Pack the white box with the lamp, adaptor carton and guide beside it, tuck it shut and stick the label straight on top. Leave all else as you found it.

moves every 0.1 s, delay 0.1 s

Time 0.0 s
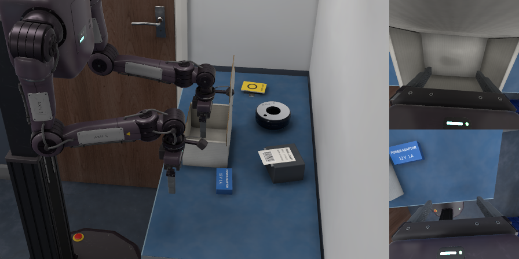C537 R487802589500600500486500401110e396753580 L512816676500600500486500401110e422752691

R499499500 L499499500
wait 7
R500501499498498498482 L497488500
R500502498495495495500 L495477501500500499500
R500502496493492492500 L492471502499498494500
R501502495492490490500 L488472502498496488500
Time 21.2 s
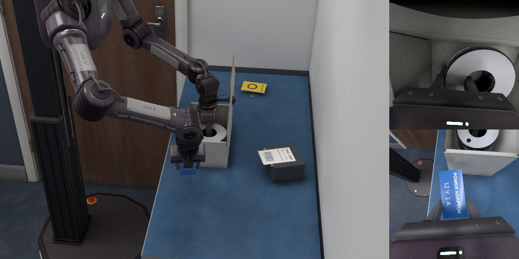C537 R496817622498590544600500505054e433719578 L517834689506600499487500401043e448755745

hold
R499497502 L499498501
R502489506500501500500 L498488501
R505479511500502500500 L498476501
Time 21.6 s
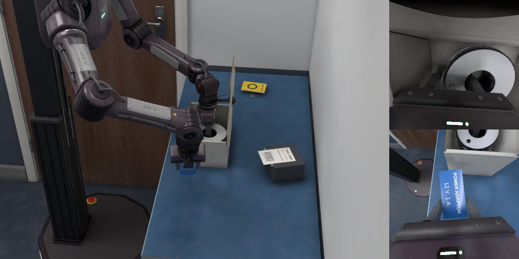C537 R496816622498590544600500505054e433719577 L517834689506600499487500401058e447756745

R509471522500503500500 L497463500
R512468533500504500500 L497454501
R514475542500505500500 L497450503501500500500
R514486549500505500500 L497451508502501499500
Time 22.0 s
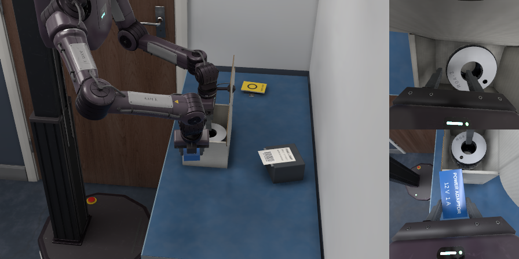C537 R501804633500590544600500500054e436718579 L516816689507600499487500401058e441757742

R514494551500504500500 L498462523504501494500
R514497551500504500500 L500475540506502490500
R515499552500504500500 L501486550507502488500
R515500550500504500500 L503491553507502487540
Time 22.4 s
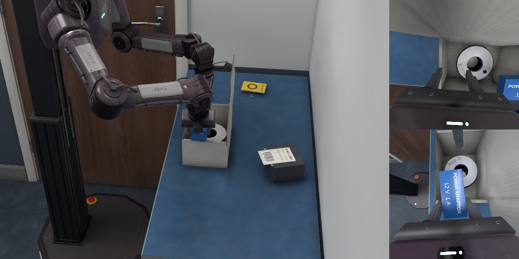C537 R508802655503590544600500493054e446724588 L516802701518598505485508401058e434760751

R512501540500504499500 L506495553507503486540
R509501528500503499500 L510498552506503486540
R504500514 L513500550504503486540
R501499504 L516502549503503487538e514466568
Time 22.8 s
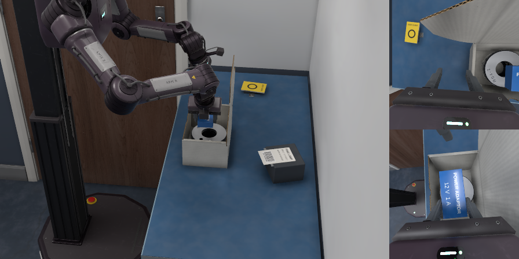C537 R513803671505590544599500488054e451727596 L520800724538591513484520403071e434754779

L519504547502503489500e516461560
L522507546500503491500e511464547
L524511542498503494500
L527513539497503497500
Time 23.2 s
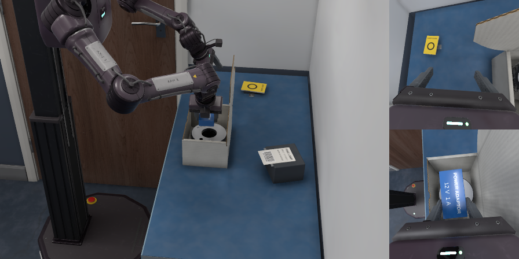C537 R513803671505590544599500488054e451727596 L529803745553584512483524404102e439739801

L529515535495503500500
L530517533494502502500
L531519531493502504500
L531520529493502505500
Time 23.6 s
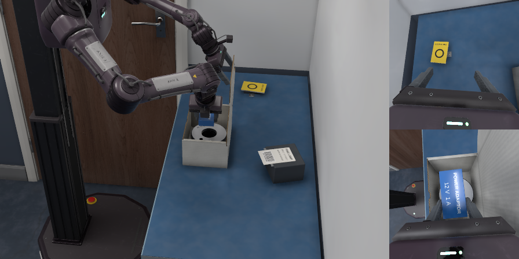C537 R513803671505590544599500488054e451727596 L543811760552585504480516403102e442738801

L532520528492502505500
L530519527492502506500
L524515522494501505500
L516510515496500503500
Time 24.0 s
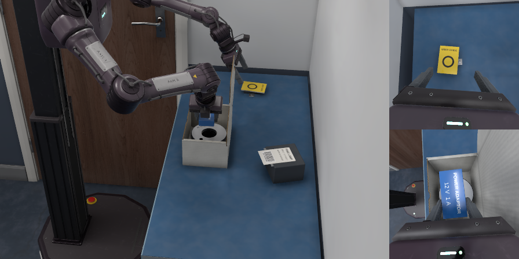C537 R513803671505590544599500488054e451727596 L557820773545589491476503403102e455737793

L507505507
L500500502
hold
L498498500500500500500
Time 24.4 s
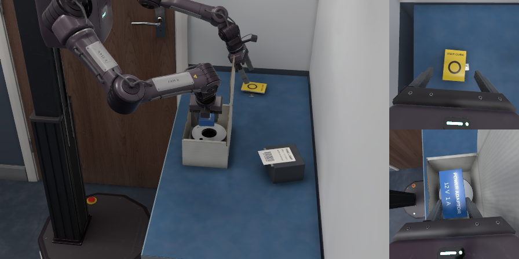C537 R513803671505590544599500488054e451727596 L561822775543590489476500403102e458737791

hold
hold
hold
hold
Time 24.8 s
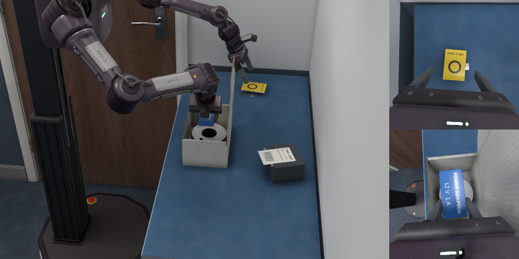C537 R513803671505590544599500488054e451727596 L561822776543590489476500403102e458737791

R498498499 L498498498
R498498498 L497498498
R498499498
hold
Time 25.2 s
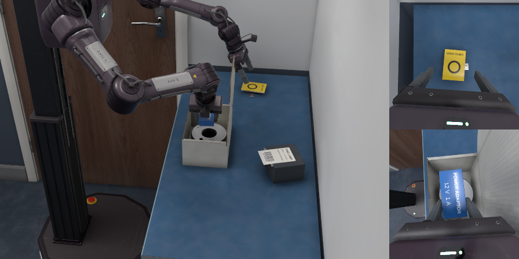C537 R513803671505590544599500488054e451727596 L560822775543590489476500403102e458737791

hold
R500506499 L499506499
R501514499 L499515498
R502523499 L499524498
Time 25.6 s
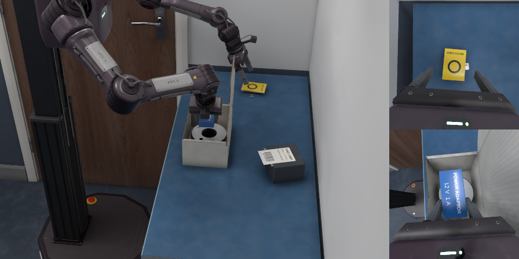C537 R514806670505590544599500488054e451728597 L560826775542590489476500403102e459737789

R502528500 L499528499
R501527500 L498523499
R500522499 L498513499
R499515498
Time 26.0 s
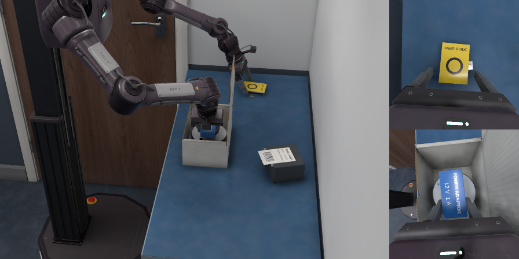C537 R515818670505590544599500488054e452731601 L561836775543590489476499403102e462739783

R498509499
R498504500 L498499500
hold
hold
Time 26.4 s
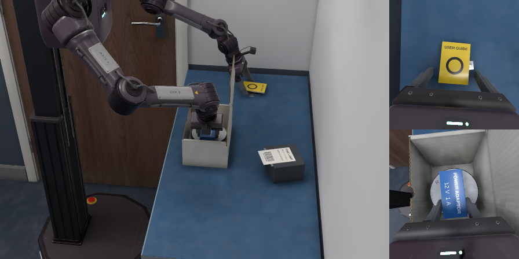C537 R514821671505590544599500488054e452732602 L560836775543590489476500403102e463739783

R499499499500500500520 L498498499501500500492
hold
hold
hold
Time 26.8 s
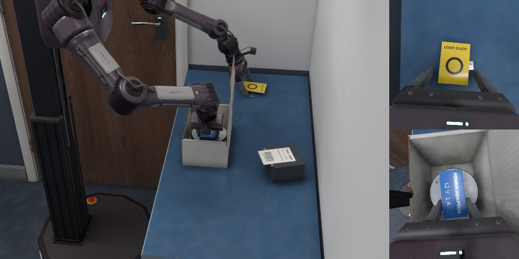C537 R515821670505590543599500488054e452732602 L560836775543590490476500403094e462739783

L498498500500500500492
hold
L499498499500500500492
hold
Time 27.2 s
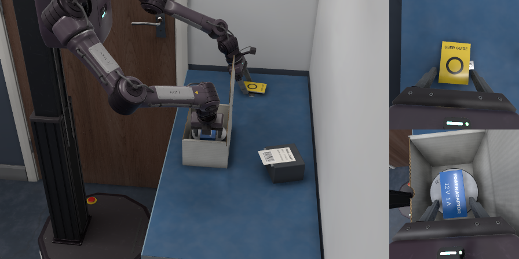C537 R515821670505590544599500488074e452732602 L560836775542590490476500403078e462739783

L498499499500500500492
hold
L498498499500500500492
hold
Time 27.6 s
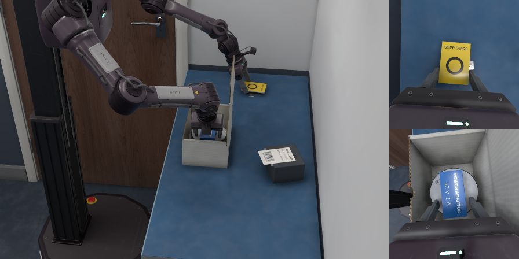C537 R515821670505590544599500488074e452732602 L560836775542590489475500403069e463739783

R499497499 L499496499500500499492
R498488499 L499487499
R497477500e502491492 L496476498500500500500
R495466499497501497500 L487468490
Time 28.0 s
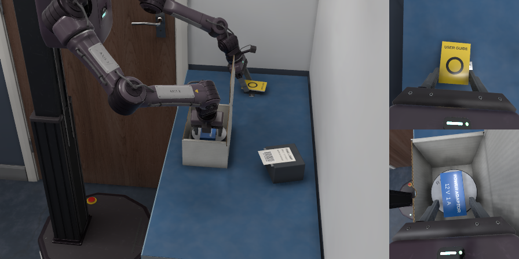C537 R514816670505590544599500488074e452730600 L560831774543590489475500403069e460739786

R495461497494502494500 L476465481e476498525
R495468496492502491500 L467470473
R496480495490502489500 L462477469499499500500
R497487494488503488500 L461481467
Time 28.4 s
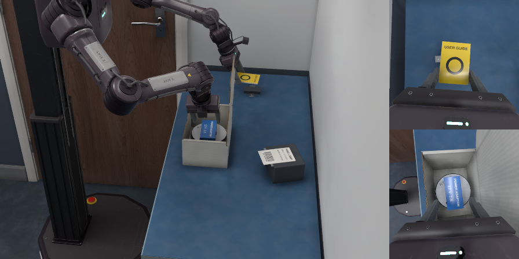C537 R513802669518593532598485486074e449726593 L547819764543590490476500403069e447739797

R498489494488503487500 L462482466500499500500
R498490494488503487500 L462483465
R498491493488503487500 L462483465500499500500
R498491494488503487500 L465483463500498500500
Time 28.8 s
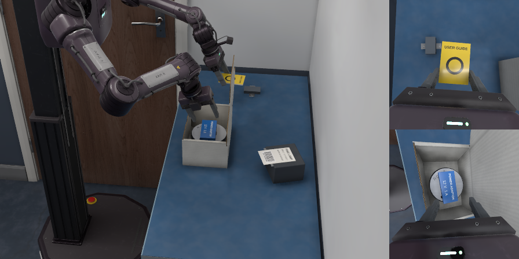C537 R512798666538592513592464486074e447726591 L531811749543590490478500403069e437739801

R497492494488503487500 L468484460
R497491494488503487500 L471486457500499501500
R498490493488503487500 L475488454500498501500e502515483
R498489492488503487500 L481490451500498500500
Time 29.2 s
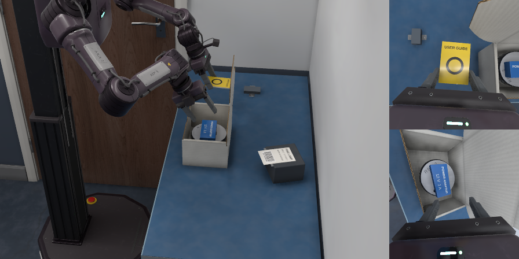C537 R511794664556583495582444490074e448726592 L518805731543590492481500402069e435744796

R497487491489503486492 L487492449500498500500
R497482486491501485500 L489495448500498500500
R497477480494500486500 L490496448500498500500
R498477475503497492492 L490496447500498500500
